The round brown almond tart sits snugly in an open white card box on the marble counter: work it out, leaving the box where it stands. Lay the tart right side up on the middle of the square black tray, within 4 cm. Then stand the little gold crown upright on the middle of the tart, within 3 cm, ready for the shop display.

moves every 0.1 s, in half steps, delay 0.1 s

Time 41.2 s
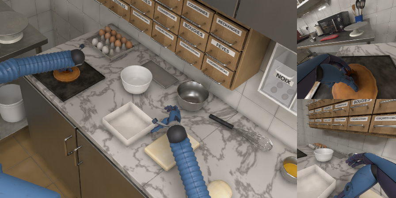C544 R543821545457575551551474582116t515473639i523611642m506611642r489612637e583823383 L414844654506590542599500485043t515486644i524427643m506429642r491464558e348773541

Lt500501500m500499500
Lt500505500i500496500m500496500
Lt500510499i500493500m500493500r500503505
Lt500512499i500491500m500491500r500502506
Lt500511498i500491499m500490499r500502507
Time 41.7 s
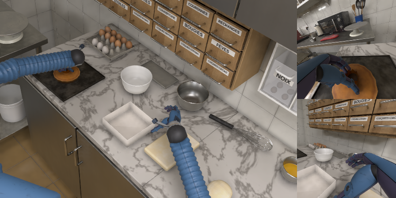C544 R543821545457575551551474582116t515473639i523611642m506611642r489612637e583823383 L414844654506590542599500485057t515494644i524421643m506423642r491466561e348773541

Lt500506499i500495500m500494500r500501507
Li500499500m500497500r500502506
L499488496
L499468493
L498448484r500500501
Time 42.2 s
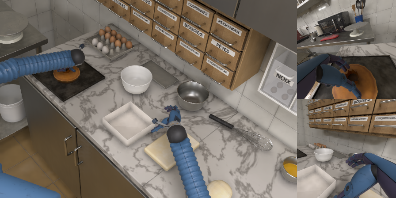C544 R543821545457575551551474582116t515473639i523611642m506611642r489612637e583823383 L414843653506590542599500485072t515502643i524416642m506415642r491468570e348772541

L496432468
L492428451e479484489
L491430436e465488484
L488436429
L488438426
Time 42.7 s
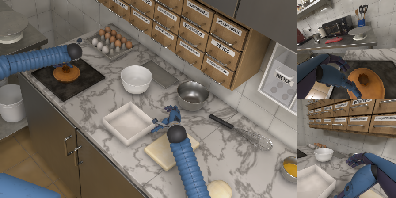C544 R543821545457575551551474582116t515473639i523611642m506611642r489612637e583823383 L412826642507590543599500484072t515502643i524416642m506415642r491468570e340767537

L489442427498498501500
L491448436
L493462452
L496480475e501488494
hold
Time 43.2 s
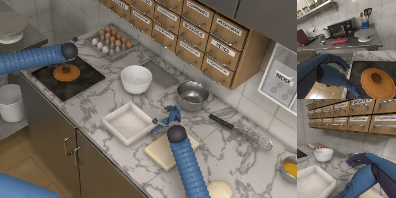C544 R543821545457575551551474582116t515473639i523611642m506611642r489612637e583823383 L410814626506590542599500485072t515502643i524416642m506415642r491468570e329764531

hold
hold
hold
hold
hold
